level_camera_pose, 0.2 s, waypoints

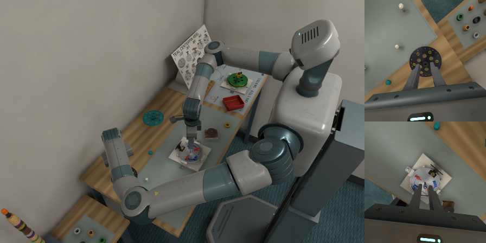R 37 1053 819, 0 100 0, 0 0 100, 22. L -288 1091 685, 0 100 1, -86 0 -51, 34. Base. Camera 1139, 0 73 68, 100 1 0
R509763455500600500500500600022 L428773421500600501414500449034 B500500500

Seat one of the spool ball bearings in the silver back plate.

R509763455500600500500500600009
